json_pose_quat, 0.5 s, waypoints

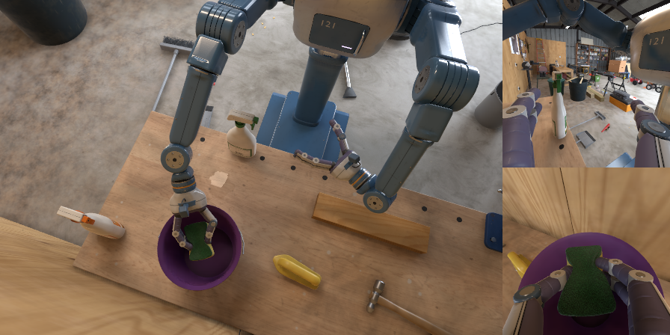R 850 -191 226, 70 41 -58, 50 -86 -1, 33, tips 0 -26 146, 12 22 147, -12 25 148. L 474 35 254, -48 -88 0, -88 48 -1, 126, tips 0 75 145, 12 -74 147, -12 -74 147. Camera 898 -25 1059, -33 -11 -94, -32 95 0
{"right": {"position": [0.850, -0.191, 0.226], "rotation": [0.121, -0.860, -0.230, -0.440], "gripper": 0.033, "thumb": [0.000, -0.026, 0.146], "index": [0.012, 0.022, 0.147], "middle": [-0.012, 0.025, 0.148]}, "left": {"position": [0.474, 0.035, 0.254], "rotation": [0.608, 0.359, -0.607, 0.364], "gripper": 0.126, "thumb": [0.000, 0.075, 0.145], "index": [0.012, -0.074, 0.147], "middle": [-0.012, -0.074, 0.147]}}

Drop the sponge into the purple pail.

{"right": {"position": [0.852, -0.193, 0.196], "rotation": [0.118, -0.859, -0.228, -0.444], "gripper": 0.018, "thumb": [0.000, -0.018, 0.144], "index": [0.012, 0.018, 0.146], "middle": [-0.012, 0.018, 0.146]}, "left": {"position": [0.474, 0.034, 0.254], "rotation": [0.607, 0.360, -0.608, 0.364]}}
